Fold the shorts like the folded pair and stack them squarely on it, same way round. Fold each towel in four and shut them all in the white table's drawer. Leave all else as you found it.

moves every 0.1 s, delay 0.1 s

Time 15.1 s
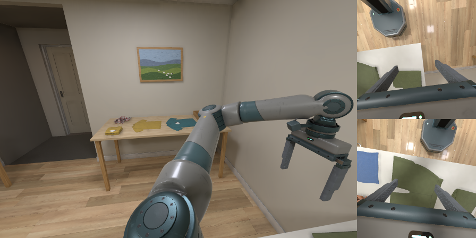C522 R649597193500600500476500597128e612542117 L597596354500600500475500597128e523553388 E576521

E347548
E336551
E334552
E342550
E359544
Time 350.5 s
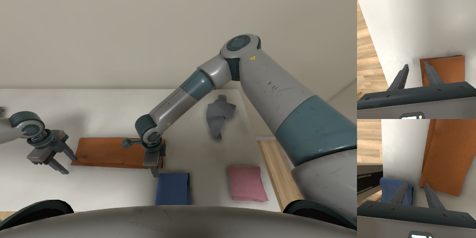C556 R481662290500599485503515599055e548560339 L381667292499598479503521598055e338562245 E500555

R506473501509500500500 L501499489
R509473503509500500500e495469499 L501498489
R513474505509500500500 L501498489
R514475506508500500500 L500498490
R511482504506500500500 L500498492
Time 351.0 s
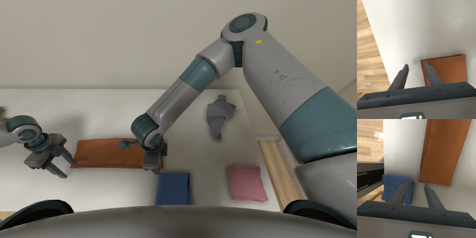C556 R484652292499600497503503600055e547549339 L381667289499598480503520598055e338561242 E500555

R507490503
hold
hold
R501499499
hold
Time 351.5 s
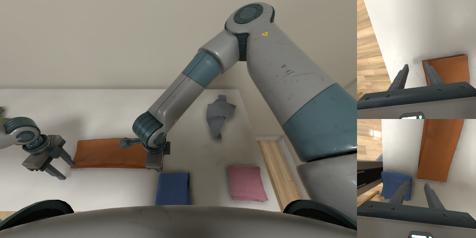C556 R486649293499600500503500600055e547546339 L381667288499598479503521598055e338560241 E500555

hold
hold
R501499498
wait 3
R511493506500497500500 L501494499500500500515
R522486513500494500500 L501489499500499500500
R532481519500492500500 L502485500500493500500
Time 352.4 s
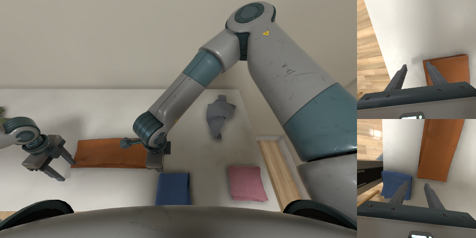C556 R489648294500600500500500600055e551544340 L381666288499598479503521598070e338560240 E500555

R535480521500492500500 L503483500501486501500
R536480521500492500500 L502483501501481501500
R535480520500492500500e546476496 L501483501501478501500
R536480520500492500500 L501484503501478501500
R536481519500492499500 L501486504501477501500
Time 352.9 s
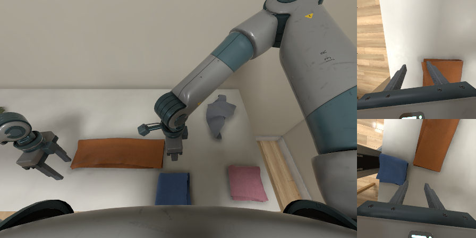C556 R502640303499600500488500599055e570535339 L381659288503598481479519596070e338558236 E500555

R537481519500492499500 L502490508501477501500
R538482519500491499500 L502494512501477501500
R538482519500491500500 L502498515501477501500
R538483518501491500500e548483484 L503500515501478501500
R539484517501492500500e547484482 L504501515501478501500
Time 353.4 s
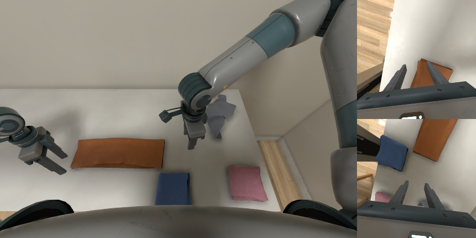C556 R517632311499600500476500597055e590528334 L382657293508598484449518584070e337557236 E500555

R539484516500492500500 L503501515502478502500
R540484516500492499500 L503501516502477502500
R540485517500492499500 L503501516502477502500
R541486516500492499500 L503502516502477501500
R541486516500492500500e544494474 L503502516501477501500
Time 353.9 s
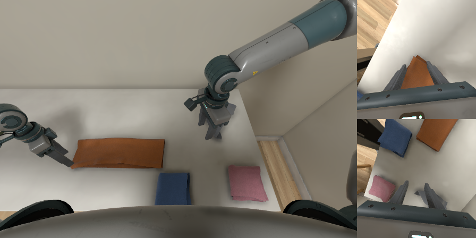C556 R533626319500600500465500594055e610523325 L383658300510599489424515563070e337558239 E500555

R541486515500492500500 L502503515501477501500
R541486514500491500500 L503503515501478501500
R541487514500491499500 L502503515502478501500
R542487514500492499500 L502503515502478501500
R542488514501492499500e536501471 L502503515502477501500
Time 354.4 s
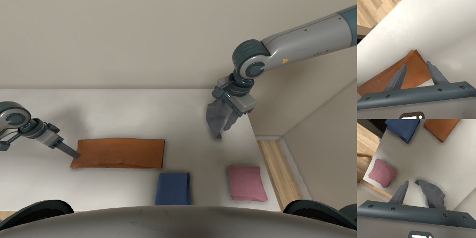C556 R549621325500600500454500589055e628522314 L383659307512599494408513536070e338560242 E500555

R543488513501492500500e536501468 L503504515502477501500
R543489512500491500500 L503504515501477501500
R541490511500492500500 L503504514501479501500
R530493508 L501502510501485501500
hold
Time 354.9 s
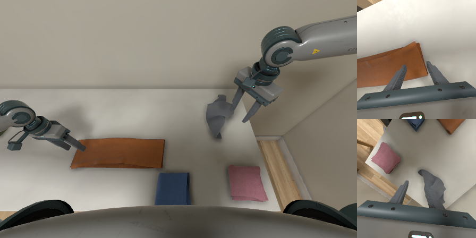C556 R565617331499600500444500583055e642524301 L383661313511599499401511507070e338561245 E500555

hold
hold
hold
L501499499
L502500499500499500500
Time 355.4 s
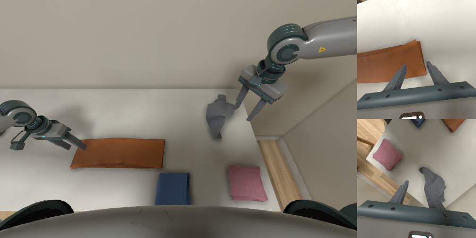C556 R567616331500600500444500583055e642524300 L383662313511599500401511504070e338561245 E500555

L502507497500497501500
L503515495500495501500
L504522493500494501500
L504523493500494500500
L503516495500495500500
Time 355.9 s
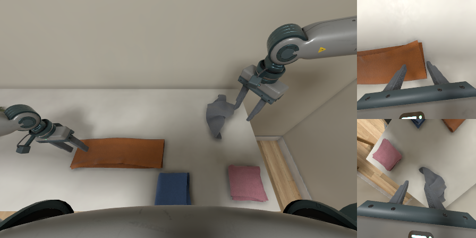C556 R567616331500600500444500583055e642524300 L385668312510599500401510498070e338563247 E500555

hold
hold
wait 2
L500500499
hold
L501501499
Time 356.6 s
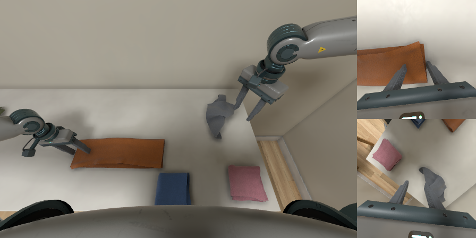C556 R567616331500600500444500583055e642524300 L385670311510599500401510496070e338563247 E500555

L501501499
L501501499
L501501499
L501501499
L501502499
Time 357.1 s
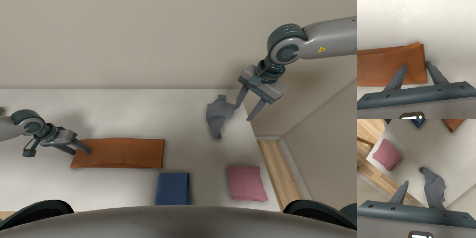C556 R567616331500600500444500583055e642524300 L385671311510599500401510496070e338564247 E500555

hold
hold
hold
hold
L504500499500500499490
L508500499501500497490
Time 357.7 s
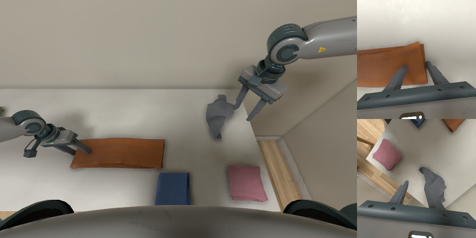C556 R567616331500600500444500583055e642524300 L385671311510599500401510496070e338564247 E500555

L511500499501500497490
L509499499500500497490
L506500499
L502499500500500499497
L501500500
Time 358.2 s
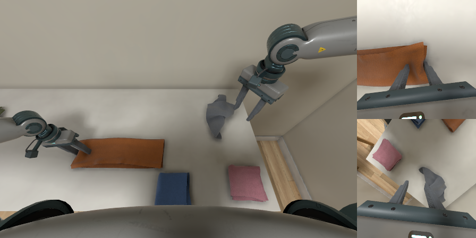C556 R567616331500600500444500583055e642524301 L387671311514599500401514495048e338564248 E500555

hold
hold
hold
L503500499500500498490
L508499499500500494490
L509499499500500492490
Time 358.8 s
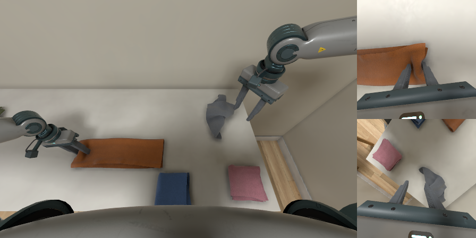C556 R567616331500600500444500583055e642524300 L388671311515599501401515496038e338564247 E500555

L508499500501500493490
L503499500501500497503
hold
L501500500500500500500
hold
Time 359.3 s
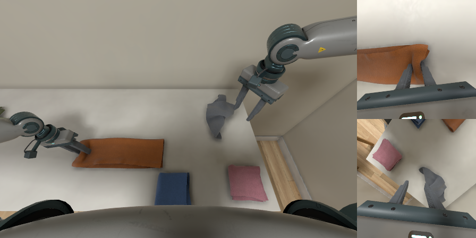C556 R567616331500600500444500583055e642524301 L390671312521598501402521496031e338564247 E500555

hold
hold
L503500500500500496490
L508500500501500490490
L509500499501500488490
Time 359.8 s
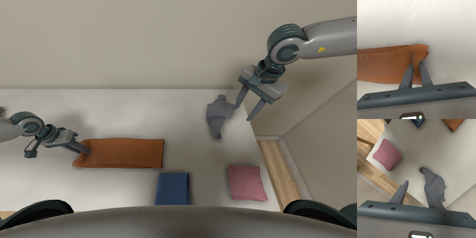C556 R567616331500600500444500583055e642524301 L390671312525597501403525495022e338563246 E500555

L508499499501500491490
L504498499500500496493
L503499499500500499493
L502500500500500500493
L501500500500500500495
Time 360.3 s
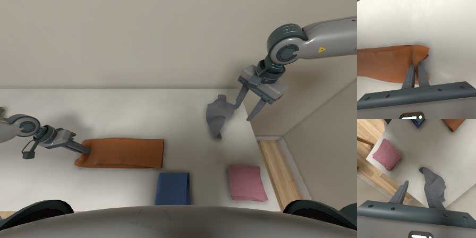C556 R567616331500600500444500583055e642524300 L392671312532595501405532496011e338563245 E500555

L500500499500500500495
L500500499500500500495
hold
hold
L510488499
L519477499
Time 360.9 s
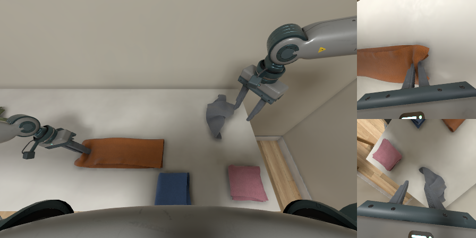C556 R567616331500600500444500583055e642524300 L392671312532595501406533496010e338563245 E500555

L527468499
L531466499
L532467498500500501500
L533468499500500502500
L534469499500501504500
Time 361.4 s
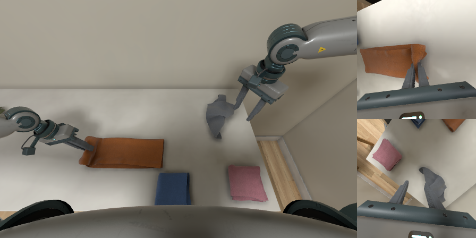C556 R567616331500600500444500583055e642524301 L403659312531595501405531496010e338562246 E500555

L536469499500501506500
L537469498500501507500
L538469498500501508500
L538472498500501508500
L539475499500501508500
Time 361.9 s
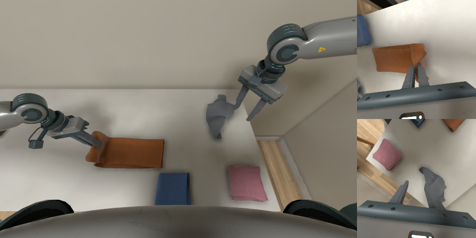C556 R567616331500600500444500583055e642524300 L418647311523597501403523497010e340564257 E500555

L540482499500501508500e517508555
L541489499500501508500
L541498498500501508500
L541506498499501508500
L542513498500501508500
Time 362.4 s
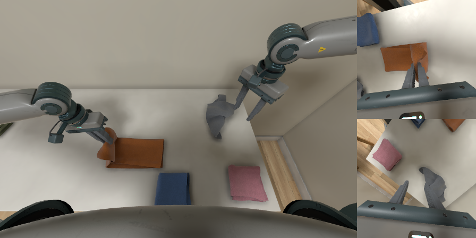C556 R567616331500600500444500583055e642524300 L434641311512599501401512498010e349569280 E500555

L542518498500501508500
L541521498500501508500
L540523498500501508500
L539525498500501508500
L537525498500501508500
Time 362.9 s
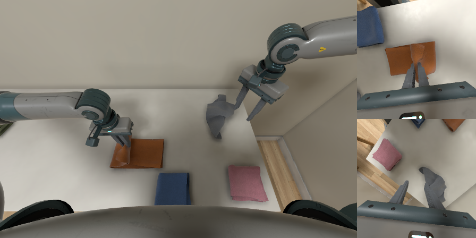C556 R567616331500600500444500583055e642524300 L451649311501600500400501499010e368580304 E500555

L536526498500501508500e555525540
L534528499501501508500
L532530499501501509500
L530530498501501508500
L521521498
